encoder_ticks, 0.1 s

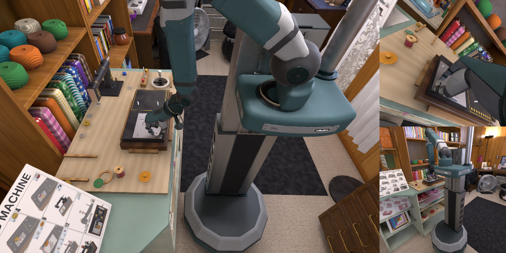R joints 99 47 139 -44 1, 22 -387 965, 0 -2 -100, -18 -98 2, 8, tips 17 32 125, 15 65 125, 7 45 69. Torso joints 837. Base. Camera 545 -262 1606, -66 1 -75, -2 100 2
3180,2582,3635,1542,2062,8,17,32,125,15,65,125,7,45,69,837,0,0,2048

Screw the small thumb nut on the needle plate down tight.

3180,2581,3635,1542,2062,13,13,29,125,17,68,125,7,45,68,837,0,0,2048
